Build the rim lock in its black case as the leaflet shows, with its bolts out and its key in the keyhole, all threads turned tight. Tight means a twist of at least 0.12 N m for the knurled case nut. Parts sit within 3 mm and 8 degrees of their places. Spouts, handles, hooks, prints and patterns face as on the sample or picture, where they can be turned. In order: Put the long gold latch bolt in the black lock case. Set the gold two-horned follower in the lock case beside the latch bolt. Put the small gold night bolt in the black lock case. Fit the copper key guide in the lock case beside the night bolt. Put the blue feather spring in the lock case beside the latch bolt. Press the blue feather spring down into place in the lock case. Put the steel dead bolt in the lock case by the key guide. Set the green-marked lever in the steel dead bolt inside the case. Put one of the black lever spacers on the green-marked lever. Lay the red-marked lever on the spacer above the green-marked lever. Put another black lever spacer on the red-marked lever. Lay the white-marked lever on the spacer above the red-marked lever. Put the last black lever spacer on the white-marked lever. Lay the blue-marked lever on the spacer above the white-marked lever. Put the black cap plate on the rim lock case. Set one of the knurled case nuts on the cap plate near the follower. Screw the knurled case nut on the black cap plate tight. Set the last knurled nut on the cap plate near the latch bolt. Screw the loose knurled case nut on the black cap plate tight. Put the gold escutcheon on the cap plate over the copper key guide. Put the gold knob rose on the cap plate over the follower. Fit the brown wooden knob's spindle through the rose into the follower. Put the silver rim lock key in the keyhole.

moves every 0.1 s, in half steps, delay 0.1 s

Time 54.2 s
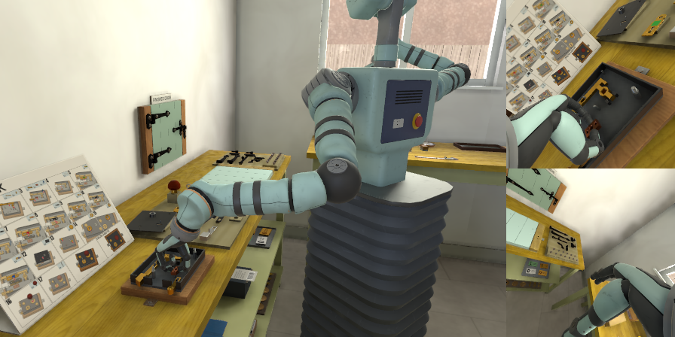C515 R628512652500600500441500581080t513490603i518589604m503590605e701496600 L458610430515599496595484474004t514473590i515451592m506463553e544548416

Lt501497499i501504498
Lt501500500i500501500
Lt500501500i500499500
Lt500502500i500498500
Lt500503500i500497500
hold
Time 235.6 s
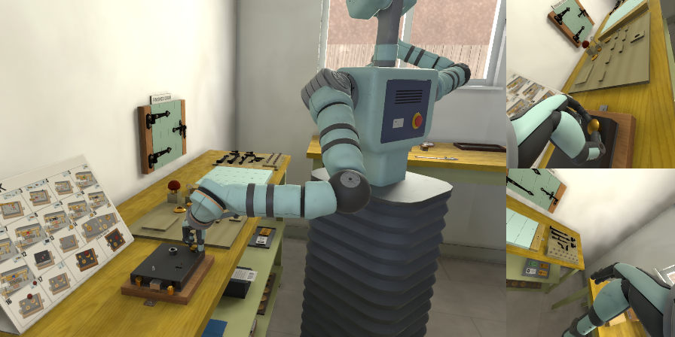C515 R628512652500600500441500581080t513490603i518589604m503590605e701496600 L466606449498600503563504423009t514476591i515446592m505462553e551555421

L503500505498540500500
L505500505500540500500
L506500503500536500500e473500502
L506500503500524500500
hold
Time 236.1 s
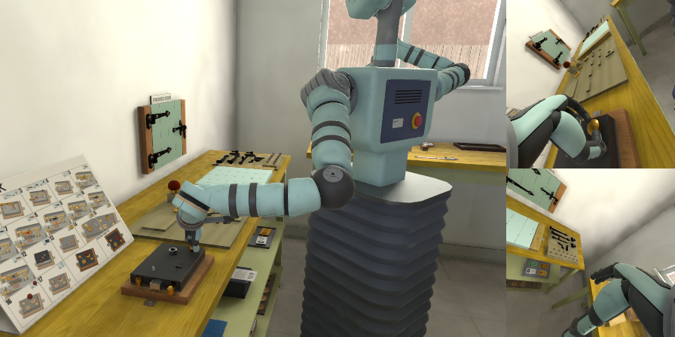C515 R628512652500600500441500581080t513490603i518589604m503590605e701496600 L466606449499600504530504405009t517476591i515446592m505462553e542552419

hold
L506498503498514500500
L506498503498528500500
L506500503500534500500
L506500501500536500500
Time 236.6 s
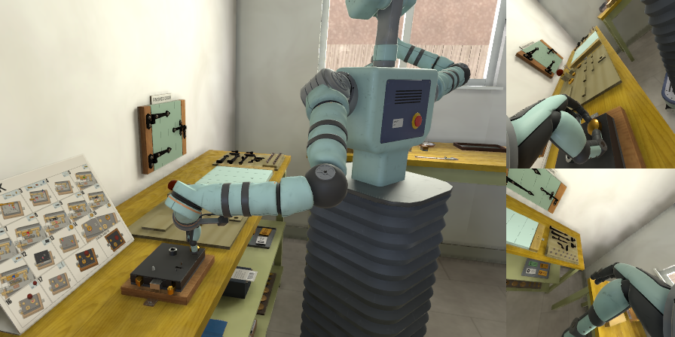C515 R628512652500600500441500581080t513490603i518589604m503590605e701496600 L466606449500600504515504401009t518475591i515446592m505462553e538552419

L506498501498536500500
L504498501498532500500
L504498501500520500500
Lt498482490
hold
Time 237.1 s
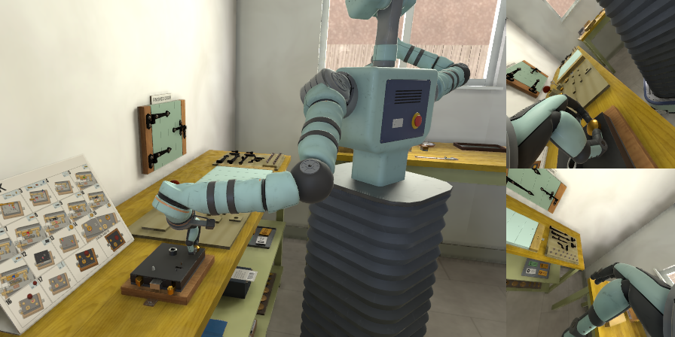C515 R628512652500600499441500581080t513490603i518589604m503590605e701496600 L466606449501600504491504400009t518475590i515446592m505462553e531549419

hold
L502496500500500500500
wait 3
Lt498488494i503513493
L504498501t499498499i500503499
L504498501498502500500t500501500i500499500
Lt500502500i499498500
Lt500503500i500497500
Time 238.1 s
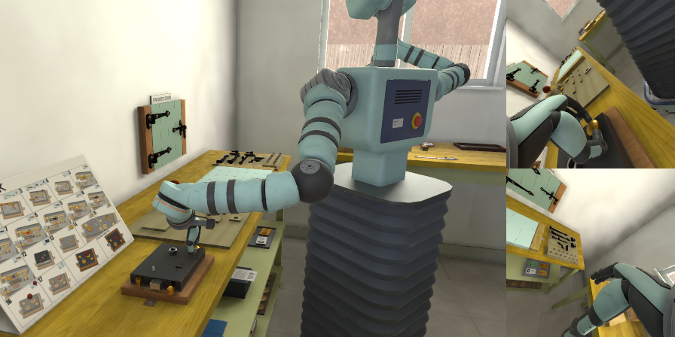C515 R628512652500600500441500581080t513490603i518589604m503590605e701496600 L466606449501600504491504400009t518476591i515446592m505462553e531549419

Lt500503501i500497500
Lt500504500i500496500
Lt499503500m500501502
Lt497502500m500500505
Lm500500505
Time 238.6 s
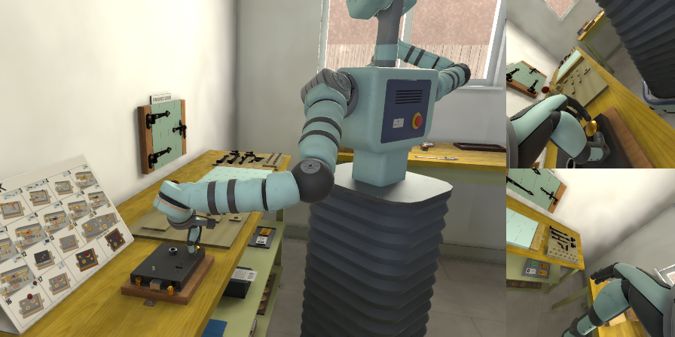C515 R628512652500600500441500581080t513490603i518589604m503590605e701496600 L467606449501600503490503401016t518481591i514441592m505463553e531549419

Lt497500500m500500505
Lm500500505
hold
Lm500500503
hold
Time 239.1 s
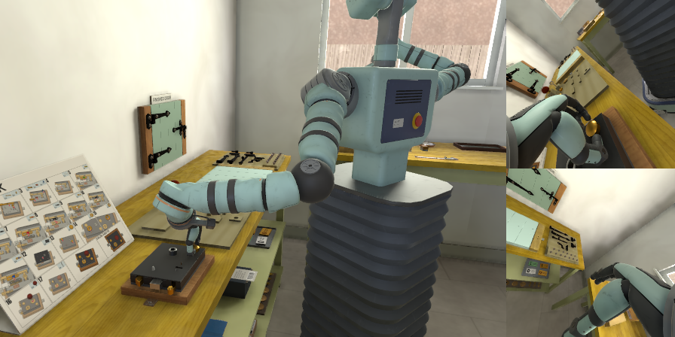C515 R628512652500600500441500581080t513490603i518589604m503590605e701496600 L467606449501600503490503401017t514481591i514440592m505463561e531549419

hold
L499486508t499502500i499498500
L497474520500496500500
L490474545500488500500
L484478572500478500500
L481484590502466500500
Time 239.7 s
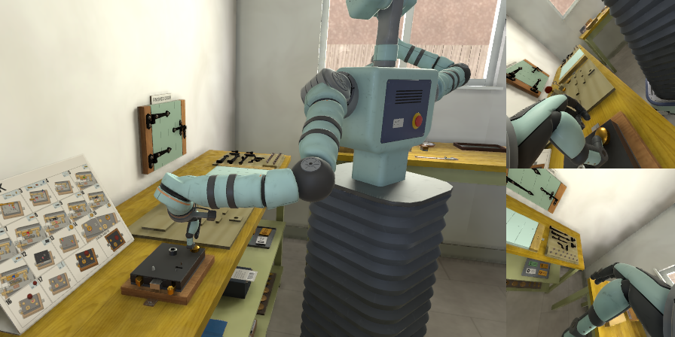C515 R628512652500600500441500581080t513490603i518589604m503590605e701496600 L466603452501600503493503400019t514483591i514438592m505463562e531548419

L481488598502458500500
L481490602500454502500e500532522
L479494602500450502500e495538530
L479496602502446500500e490542537
L481496602502442500500e486548546
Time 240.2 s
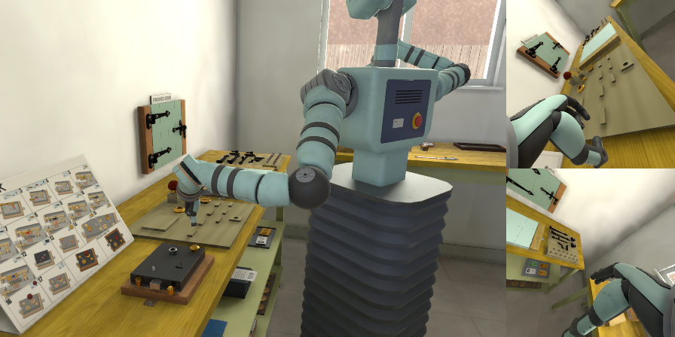C515 R628512652500600500441500581080t513490603i518589604m503590605e701496600 L460600480499600502533502406020t513483591i514438592m505463562e530555424

L480496604502440502500e483558562
L478500604502440502500e482566582
L479502602500442500500e480570604
L479502602500442500500e484568621
L479504602500444502500e486560633
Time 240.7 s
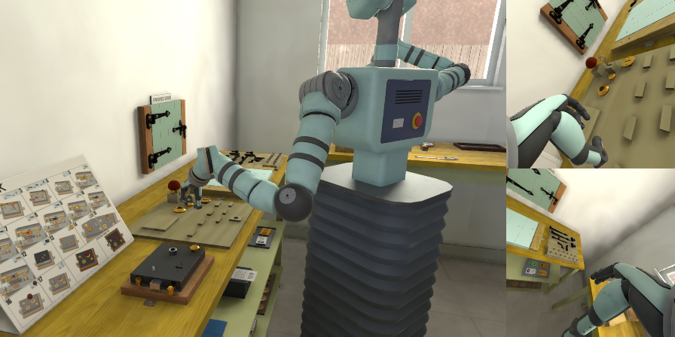C515 R628512652500600500441500581080t513490603i518589604m503590605e701496600 L455600508498600502578503437020t513483591i514438592m505463562e525571443

L479506602500446502500
L481510600500452500500
L481514600500456500500
L483518590498464502500
L487524575498474502500
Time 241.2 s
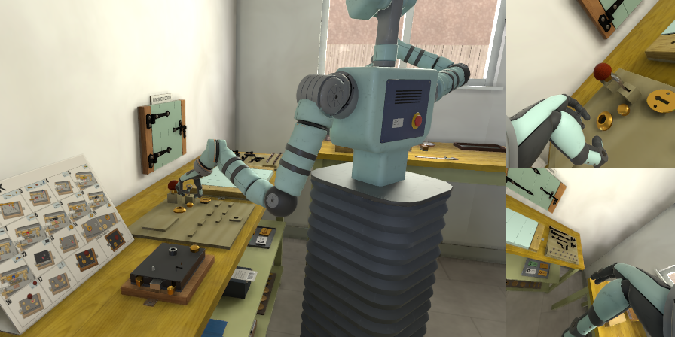C515 R628512653500600499441500581080t513490603i518589604m503590605e701496600 L449603536497600502598503481020t513483591i514438592m505463562e522582480

L492528547500484500500
L497526520
L499514504500498500500
hold
hold
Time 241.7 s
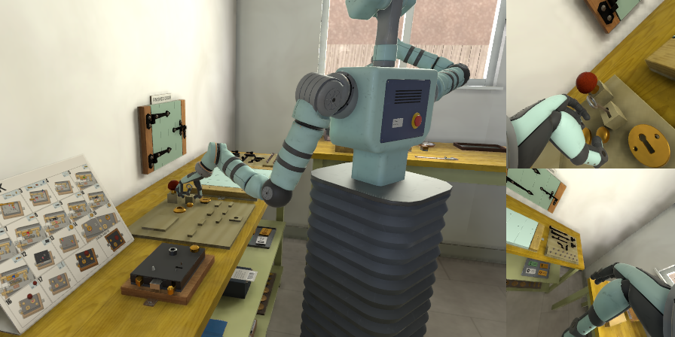C515 R628512653500600499441500581080t513490603i518589604m503590605e701496600 L447609548497600500600503495020t513483591i514438592m505463562e521581492

hold
hold
hold
L501498496
L501496494
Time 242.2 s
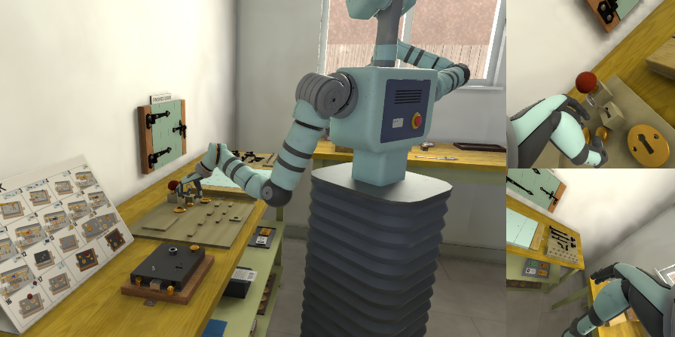C515 R628512653500600499441501581080t513490603i518589604m503590605e701496600 L447609548497600500600503495020t513483591i514438592m505463562e521581492

hold
hold
hold
L498514498
L499528496
L499528496e496500485
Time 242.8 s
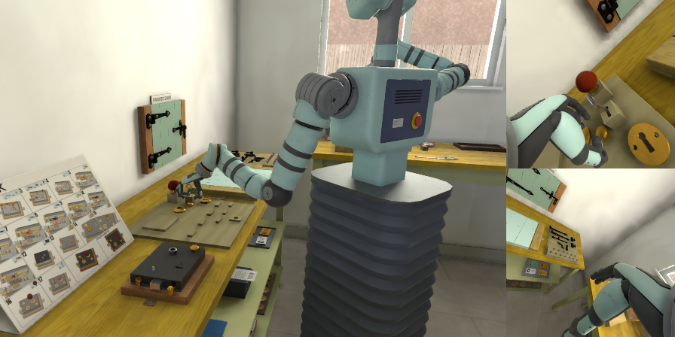C515 R628512653500600499441501581080t513490603i518589604m503590605e701496600 L447610548497600500600503495020t513483591i514438592m505463562e521581492

L501524496
L500514498
hold
hold
Lt501497500i501503500
Lt501495500i501506500
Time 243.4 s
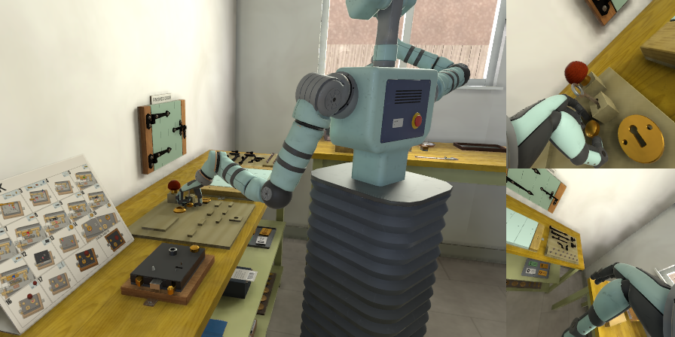C515 R628512653500600499441501581080t513490603i518589604m503590605e701496600 L447616548497600500600503495020t513483591i514438592m505463562e520581490

hold
Li500506500
Li500506500
Lt500498500i501506500
Lt499502499i500501499
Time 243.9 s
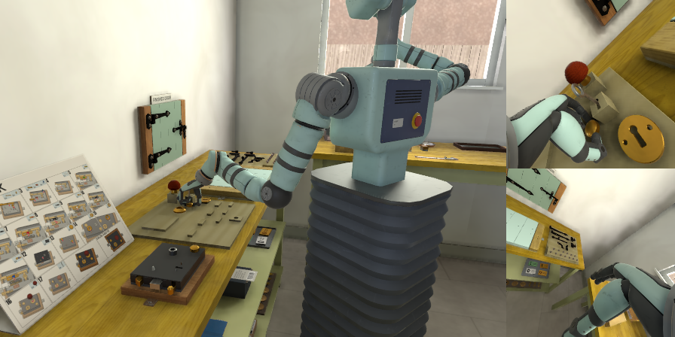C515 R628512653500600499441501581080t513490603i518589604m503590605e701496600 L447616548497600500600503495012t514479591i514446592m505463562e520581490

Lt500499499i501502498m500500499
Lt500497498i500503497m500500497
hold
Lt501495499i501505499m500500497
Lm500500497
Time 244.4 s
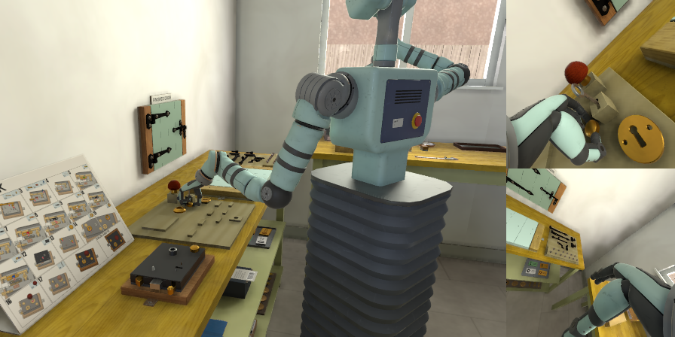C515 R628512653500600499441501581080t513490603i518589604m503590605e701496600 L447616548497600500600503495010t514478590i515447591m505463560e520581490

hold
Lm500500497
L499490496t500496498
L499478494
L501464480500502500500m500500498
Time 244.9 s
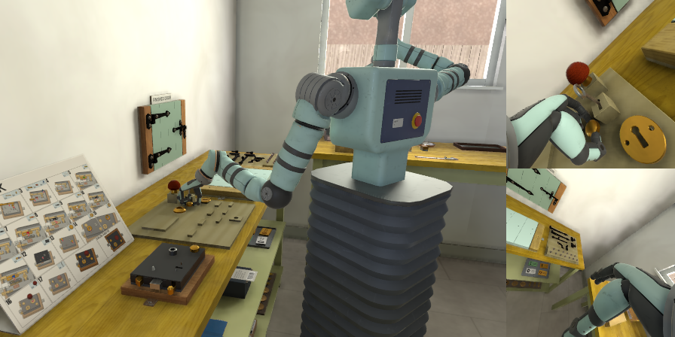C515 R628512653500600499441501581080t513490603i518589604m503590605e701496600 L447615547497600500600503495010t514477591i515447592m505463556e520581490

L500456462500504500500
L499456433500508500500
L501460409500512500500m500499498e508502428
L499466396500512500500e508496414
L498474394500514500500e509490410
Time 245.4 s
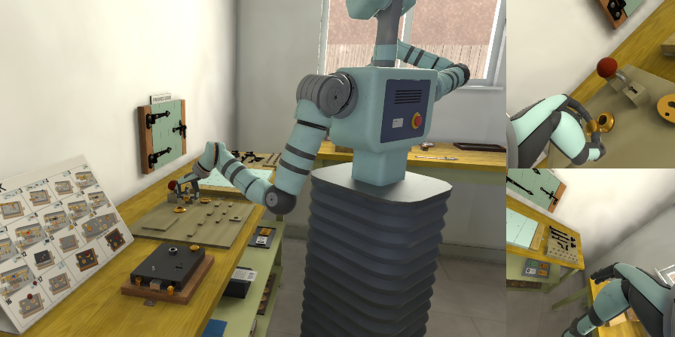C515 R628512653500600499441501581080t513490603i518589604m503590605e701496600 L447604531496600501599504488010t514477591i515447592m505462553e522582480

L499478394500516500500e512484405
L500482392500516500500
L500486392498518500500
L500488392498518500500
L500490392500518498500
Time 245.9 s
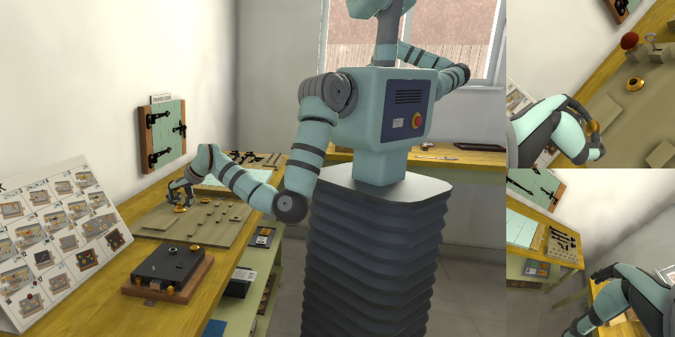C515 R628512653500600499441500581080t513490603i518589604m503590605e701496600 L447599502496600501596504472010t514477591i515447592m505462552e526577454

L499492394500520498500
L498494394500518500500
L498494392500518500500
L500496392500518500500e526452442
L499498394500518500500e524458455
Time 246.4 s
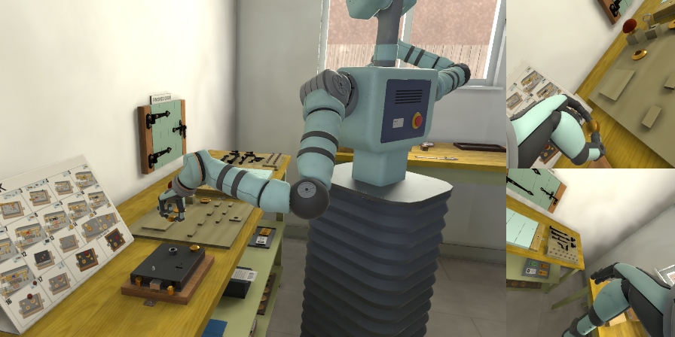C515 R628512652500600499441500581080t513490603i518589604m503590605e701496600 L446598472497600502589503455010t514477591i515447592m505462552e532563430

L499500394498516500500e518460463
L499500394498516500500e513464470
L498504394500516500500e508474477
L499506394500514500500e501480484
L500510403498510500500t501497498e495488491
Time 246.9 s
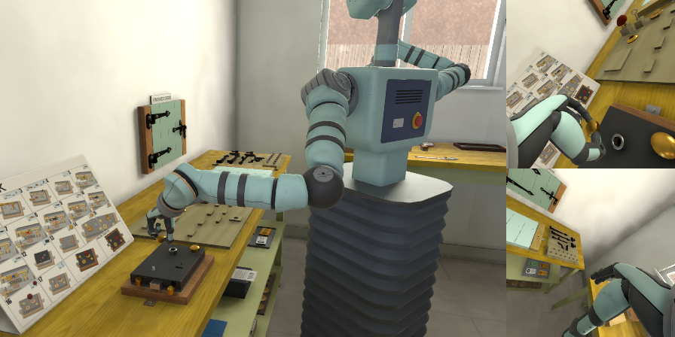C515 R628512652500600499441500581080t513490603i518589604m503590605e701496600 L446599443497600502581504442010t514477591i515447592m505462552e537553420

L498512416498508500500
L499516445
L500518474498502500500
L499512492
L500502500
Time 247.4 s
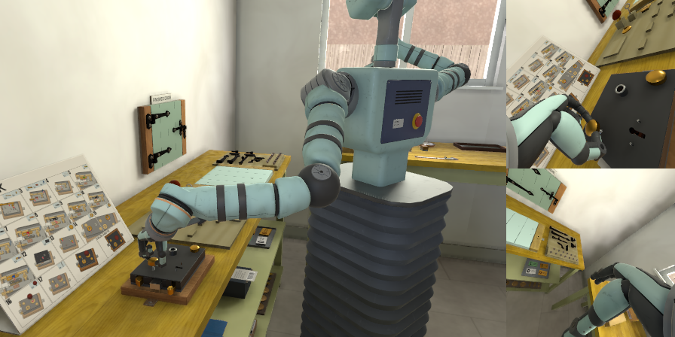C515 R628512652500600500441500581080t513490603i518589604m503590605e701496600 L446603426498600502578503438010t515477591i515447592m505462552e535552420

hold
hold
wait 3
L499498504
hold
hold
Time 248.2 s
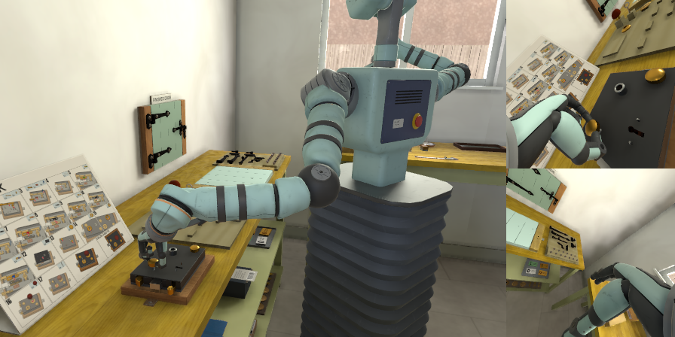C515 R628512652500600500441500581080t513490603i518589604m503590605e701496600 L446603427498600502578503438010t515477591i515447592m505462552e535552420

hold
L498498502501500496500
L498502500503502494500
L500508500503502494500
L500510502500500498500
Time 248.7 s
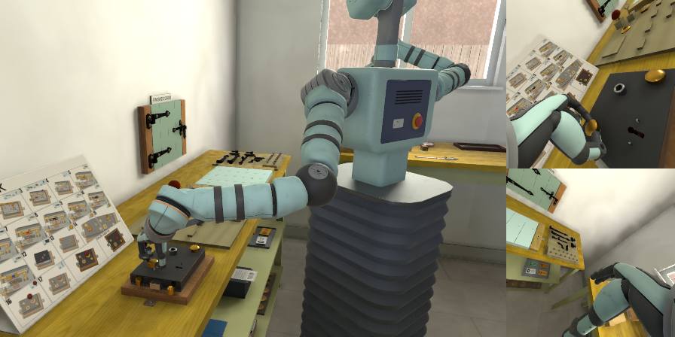C515 R628512652500600500441500581080t513490603i518589604m503590605e701496600 L446604427500600503578502437010t515477591i515447592m505462552e533552420

L500506502
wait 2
Lt500498499i500504498
Lt500499500i500501500
Lt500501500i500499500
Lt500502500i500499500
Lt500502500i500498500
Lt500503500i500498500
Lt500504500i500496500
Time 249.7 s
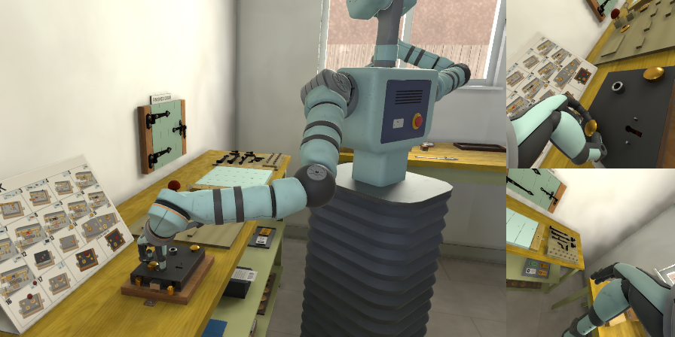C515 R628512652500600500441500581080t513490603i518589604m503590605e701496600 L446606427501600503578501437013t515479591i515445592m505462552e533552421

Lt500503500i500496500m500501502
Lt499500500m500501505
Lm500501507
Li499500499m500501506
Lm500500505
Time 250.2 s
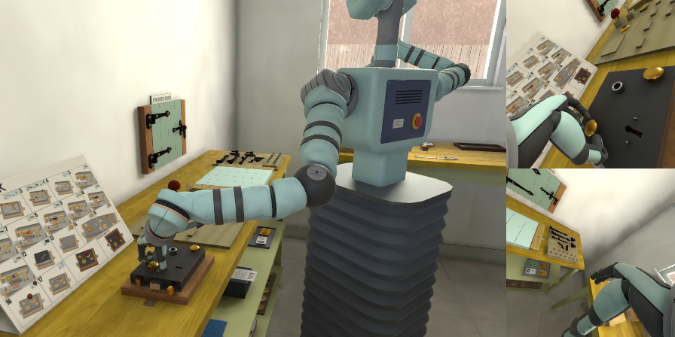C515 R628512652500600500441500581080t513490603i518589604m503590605e701496600 L446606427501600503578501437017t514481591i515440592m505463558e533552421

hold
Lm500500502
hold
L498498498
L492500488499500504500
L487502480499500508500
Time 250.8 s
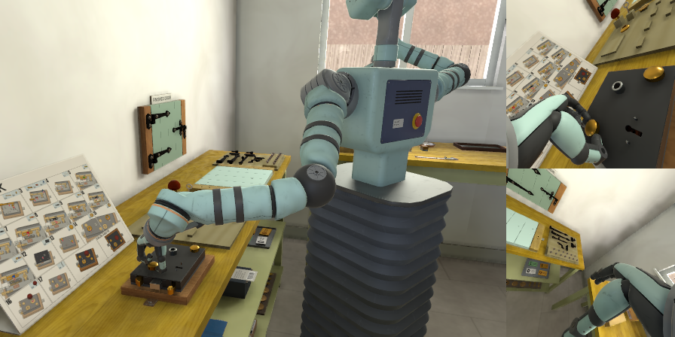C515 R628512652500600500441500581080t513490603i518589604m503590605e701496600 L446606427501600503578501437016t514480591i514441591m505464562e532552421

L504502474
L522500475
L515498494
L500496512
L500496522
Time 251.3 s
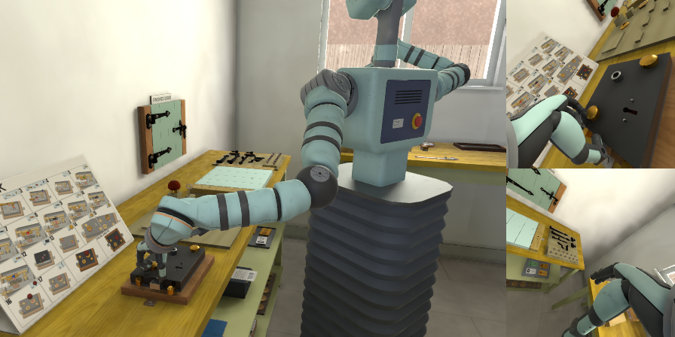C515 R628512652500600500441500581080t513490603i518589604m503590605e701496600 L447607422497600503578504437016t514480591i514439592m505464562e534553421

L506496527
L514498523i500503500
L522496516i501503499
L523496506i501504499
L520498499500500500500m500500501
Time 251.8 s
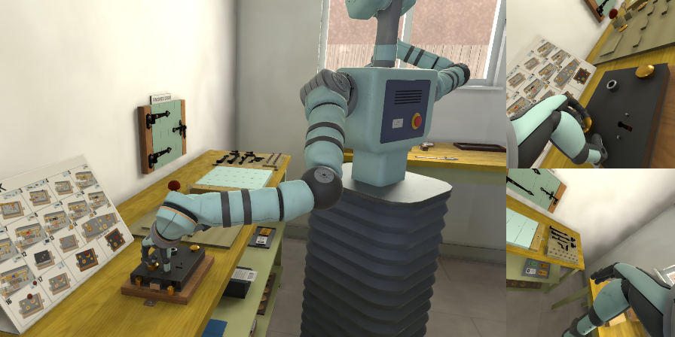C515 R628512652500600499441500581080t513490603i518589604m503590605e701496600 L449606427497600502578504438017t514480591i514438592m505464562e537553420

L499498508i500505499
L476498520i500504499
L465498527
L465496527i500499500
L482496509i500498500
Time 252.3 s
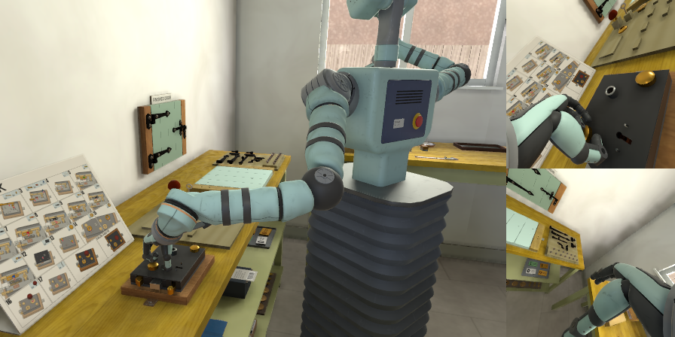C515 R628512652500600500441500581080t513490603i518589604m503590605e701496600 L447606430497600502578504438015t514480591i514443591m505464563e536554421

L498496489
L499498480t498499499
L494498477t497499499
L485498481
L478498486t496498498
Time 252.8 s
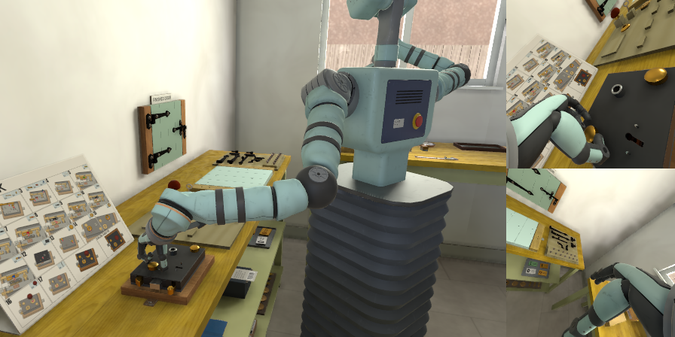C515 R629512652500600499441500581080t513490603i518589604m503590605e701496600 L445606428497600502578504438017t516482591i514441591m505464563e533553421

L472498495
L475498504t498497498
L499498496
L526498480
L537498472t501500500
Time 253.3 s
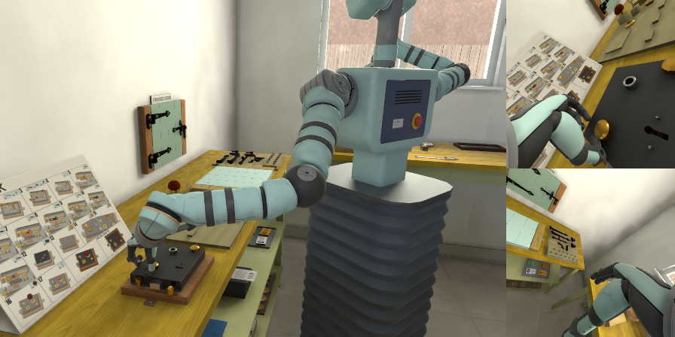C515 R628512652500600500441500581080t513490603i518589604m503590605e701496600 L441606426497600503578504437015t512480589i514441591m505464563e529553422

L537498476t502501501
L517498493
L500498512
L498498524
L506498527
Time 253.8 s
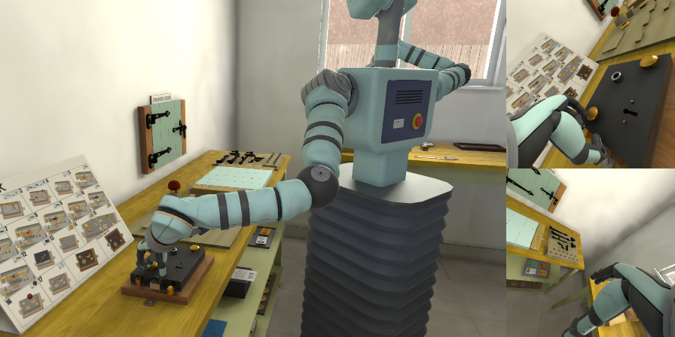C515 R628512652500600500441500581080t513490603i518589604m503590605e701496600 L447606422497600502578504438016t514480590i514440591m505464563e534552420

L514496523i500502500
L522496514
L526498504i500503500
L520500499i501504499
L499498508i501505499
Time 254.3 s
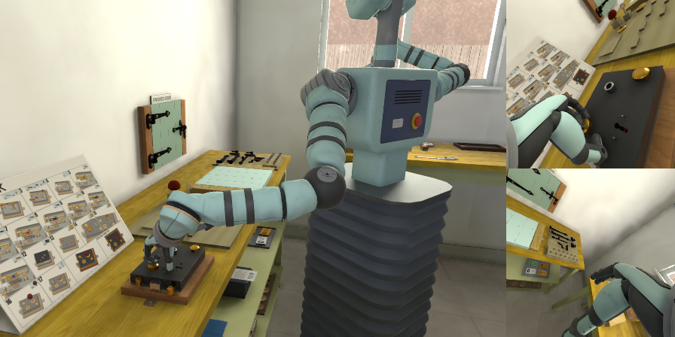C515 R628512652500600499441500581080t513490603i518589604m503590605e701496600 L450606427497600502578504438017t514480590i514438592m505464563e539553420

L477498516
L477498514
Li500499500
hold
hold
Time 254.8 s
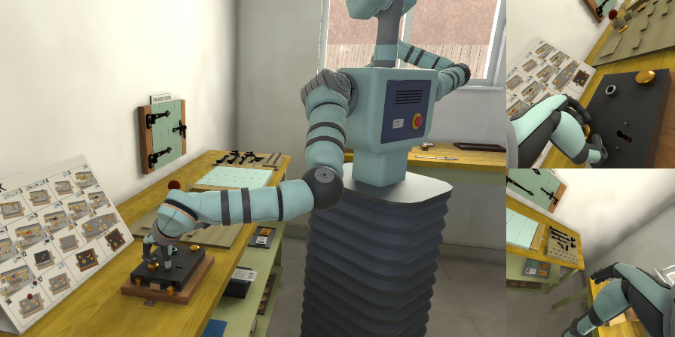C515 R628512652500600500441500581080t513490603i518589604m503590605e701496600 L448606429497600502578503438015t514480590i515443591m505464563e537553420

hold
Li500499500
L490498509e495508507
L476498520
L477498516
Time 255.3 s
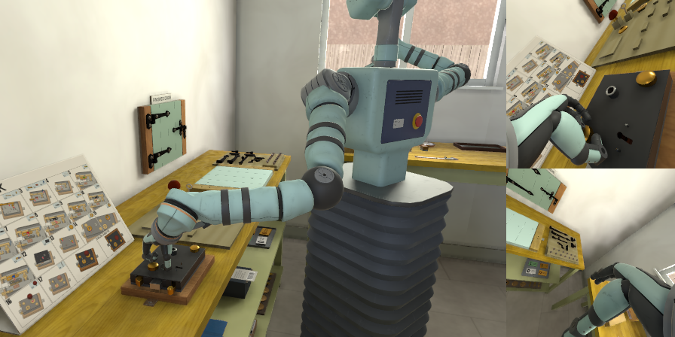C515 R628512652500600500441500581080t513490603i518589604m503590605e701496600 L447606430497600503578504438015t514480590i514441591m505464563e536554421

L492496497
L501498482
L498498475t497500500
L490498478
L481498483t496499500
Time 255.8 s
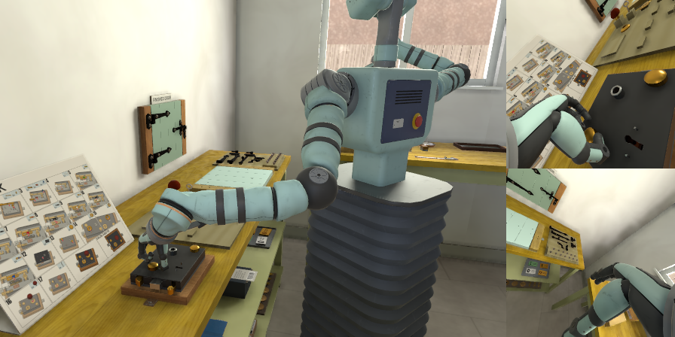C515 R628512653500600499441500581080t513490603i518589604m503590605e701496600 L445606429497600502578504438017t517481591i514441591m505464563e534554422

L475498492t496498499
L471498501
L486498500t498497499
L512498488t500497499
L532498477t501499500
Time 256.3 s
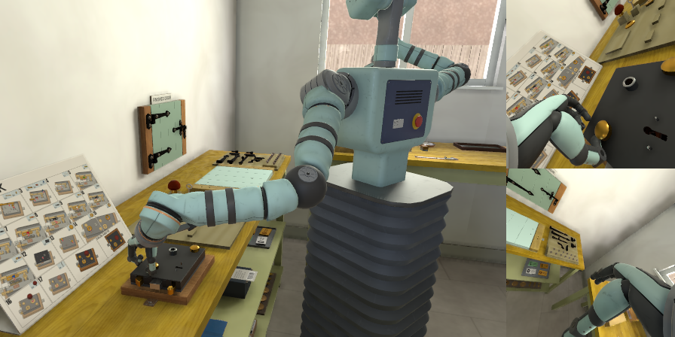C515 R628512652500600500441500581080t513490603i518589604m503590605e701496600 L441606427497600503578504438017t512481591i514441591m505464563e529553422

L539498472t502500500
L528498480t502501500
L506498503
L497500518
L502498527
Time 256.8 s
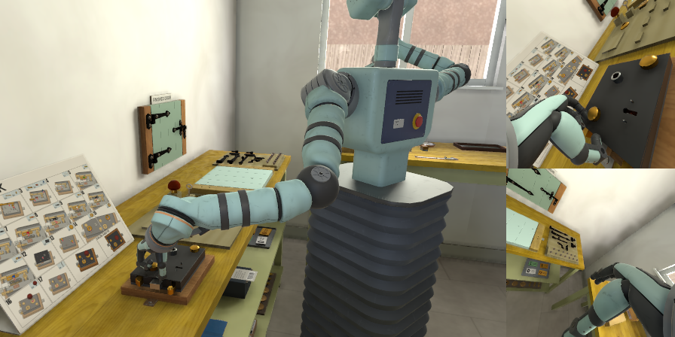C515 R628512652500600500441500581080t513490603i518589604m503590605e701496600 L447606422497600502578504438016t514480590i514439592m505464563e534553421

L510498526i500502499
L517496519
L523496510i500504499
L526498500
L512498502
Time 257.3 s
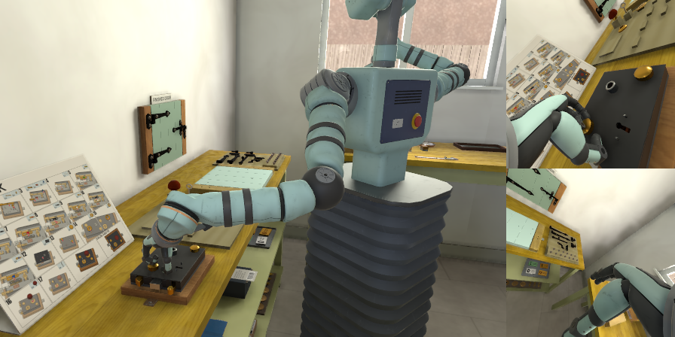C515 R628512652500600499441500581080t513490603i518589604m503590605e701496600 L449606427497600502578504438017t514480590i514438592m505464563e538553420

L486496514i500505499
L468496523i500504499
L463498528i500501500
L472498520i500499500
L492496499i500498500
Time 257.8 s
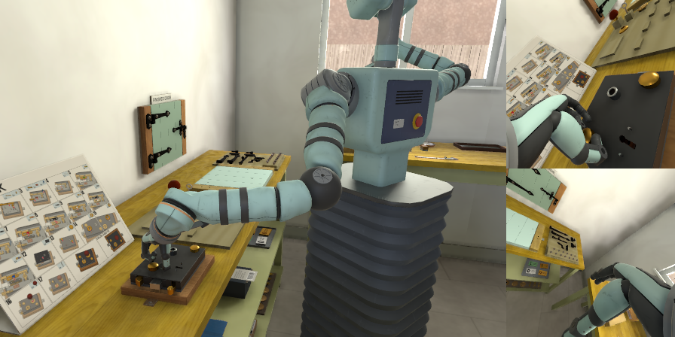C515 R628512652500600500441500581080t513490603i518589604m503590605e701496600 L446606431497600503578504438014t514480590i514443591m505464563e535554421

L501496484
L498498477
L490498478t497499500i500499501
L481498483t496499500
L473498491t496498499
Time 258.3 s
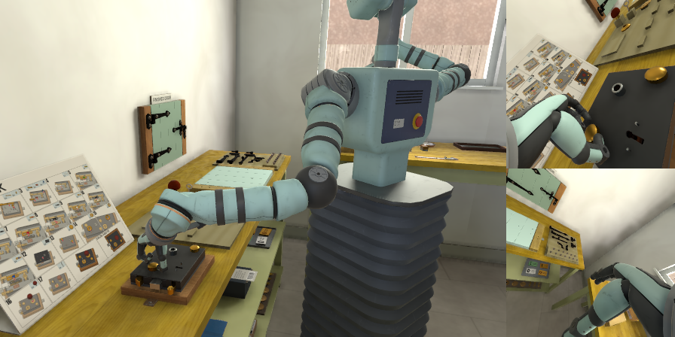C515 R629512652500600499441500581080t513490603i518589604m503590605e701496600 L445606428497600502578504438017t516482591i514441591m505464563e533553421

L471498501
L486498500
L512498488t500498499
L532498477t501499500
L539498472t502500500
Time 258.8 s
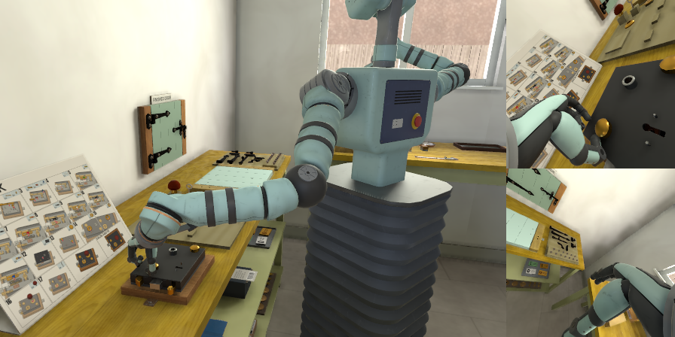C515 R627512652500600499441500581080t513490603i518589604m503590605e701496600 L442606425497600503578504438015t512480590i514441592m505464563e530553422

L530498481
L508498503t501501500
L497500520i500502499
L500498526
L510496524
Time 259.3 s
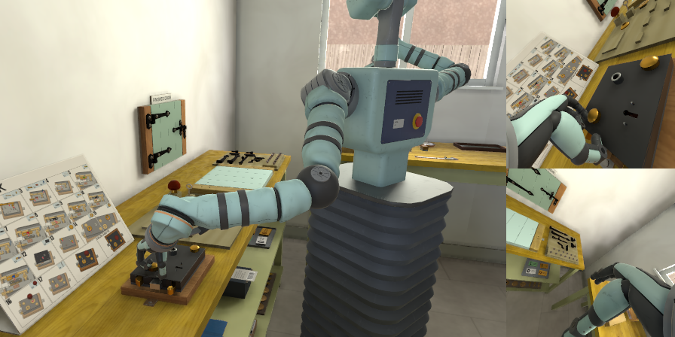C515 R628512652500600500441500581080t513490603i518589604m503590605e701496600 L447606423497600503578504438016t514480590i514439592m505464563e534553420

L519496519i500503499
L522498512
L526498500
L512498500i501505498
L486498512i501506498e488508508
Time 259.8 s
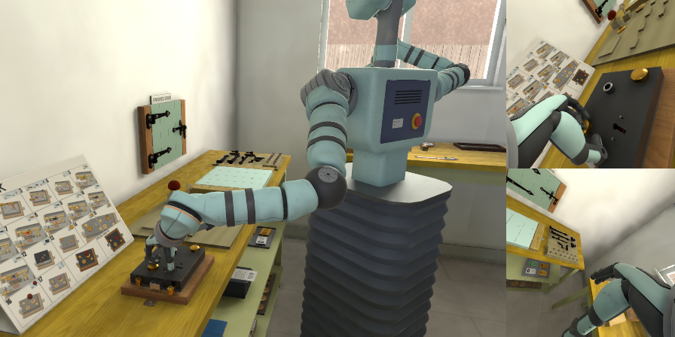C515 R628512653500600499441500581080t513490603i518589604m503590605e701496600 L451606427497600502578504437017t514481590i514438592m505464563e539553420

L475498516
L484498510i500501500
L495498505i500498501
hold
hold
